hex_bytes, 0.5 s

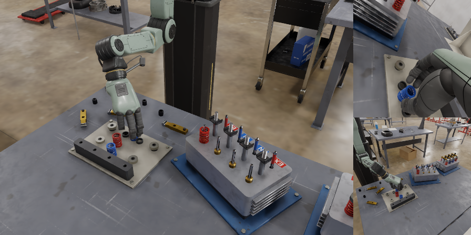R -147 650 791, 1 100 -3, 35 -3 -94, 36, tips 20 29 149, 31 83 150, 8 84 150, -13 49 79. Base. Camera 703, 0 61 79, 100 1 0

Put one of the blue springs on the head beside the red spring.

80080480E800800800CA17FD8528008007C18008007B3801800800800800800800
